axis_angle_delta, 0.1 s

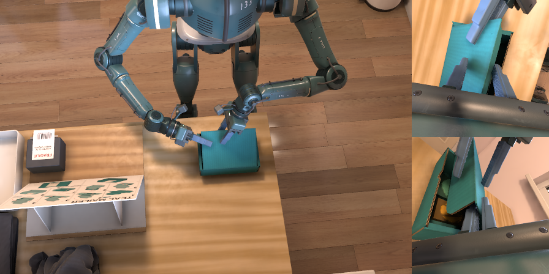R 436 -72 877, 37 90 -24, 49 3 87, 7. L 414 -20 885, 32 -42 -85, -94 -4 -33, 44. Base. Camera 965 -155 2323, -36 5 -93, 8 100 2

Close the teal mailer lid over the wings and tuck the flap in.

right position: -0.7 0.0 -1.2; rotation: 0.07 -1.00 0.04 6.3; gripper: 0.0
left position: -0.3 0.1 -1.2; rotation: 0.45 0.42 0.79 0.4; gripper: 4.2
base: 0.0 0.0 0.0
